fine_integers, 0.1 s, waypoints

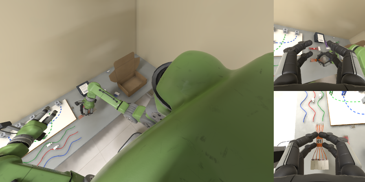R 534 53 134, 8 64 -77, 99 -13 0, 0, tips 18 -10 143, 18 6 142, -18 15 146, -18 -16 146. L 529 159 355, 75 -44 -49, -24 -88 41, 38, tips 18 27 147, 18 -27 146, -18 -27 146, -18 26 147. Base. Head -47 58. Camera 80 -50 827, 36 -39 -85, -73 -68 0
53359,5347,13357,-19446,-17165,-7110,0,1844,-1007,14346,1842,561,14217,-1842,1547,14603,-1842,-1574,14606,52943,15855,35500,23527,-409,12048,3833,1842,2724,14679,1842,-2709,14640,-1842,-2711,14640,-1842,2649,14689,0,0,0,-8242,10124

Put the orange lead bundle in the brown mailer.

53360,5120,14923,-19415,-17121,-7075,0,1844,-350,14011,1842,-342,13767,-1842,-565,13677,-1842,587,13678,52967,15887,35507,23531,-414,12061,3837,1842,2724,14683,1842,-2745,14697,-1842,-2746,14697,-1842,2678,14695,0,0,0,-8242,10124
